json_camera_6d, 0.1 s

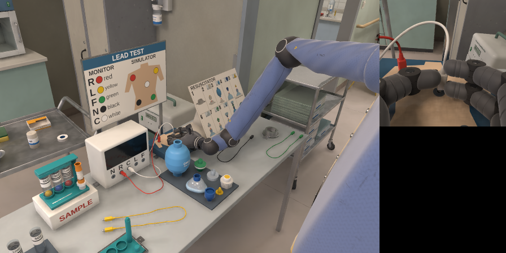R -80 40 1493, -65 -18 74, 74 -37 56, 3, tips 0 -14 159, 15 10 161, -15 13 162. Base. Camera 862, 2 -86 -50
{"arm": {"position": [-0.080, 0.040, 1.493], "rotation": [-0.173, -0.912, -0.371, 0.743, -0.368, 0.560], "gripper": 0.003, "thumb": [0.000, -0.014, 0.159], "index": [0.015, 0.010, 0.161], "middle": [-0.015, 0.013, 0.162]}, "base": [0.000, 0.000, 0.000]}

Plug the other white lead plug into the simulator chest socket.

{"arm": {"position": [-0.080, 0.047, 1.497], "rotation": [-0.175, -0.912, -0.371, 0.742, -0.370, 0.559], "gripper": 0.000, "thumb": [0.000, 0.004, 0.147], "index": [0.015, -0.004, 0.152], "middle": [-0.015, -0.005, 0.152]}, "base": [0.000, 0.000, 0.000]}
